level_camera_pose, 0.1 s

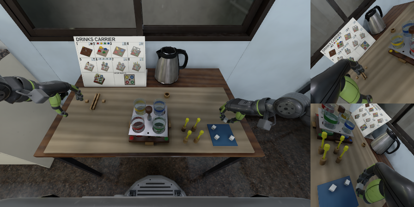R 324 485 295, 0 100 1, -65 -1 76, 11, tips 15 33 124, 24 58 125, 7 60 125, -10 41 56, -22 41 51. L -316 371 285, 0 100 0, -26 0 -97, 64, tips 15 -7 125, 23 -86 126, 6 -87 126, -10 -40 66, -22 -39 59. Base. Head 0 52. Camera 586, 0 78 62, 100 0 0
R581621324500600501435499576011t500500500i500500500m500500500r500500500l500500500 L421593321500600500474500403064t500500500i500500500m500500500r500500500l500500500 B500500500 E500500

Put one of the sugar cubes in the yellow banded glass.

R572617326500600500434500575000t502515495i498492497m499493497r500502499l500501500 Ll500500499
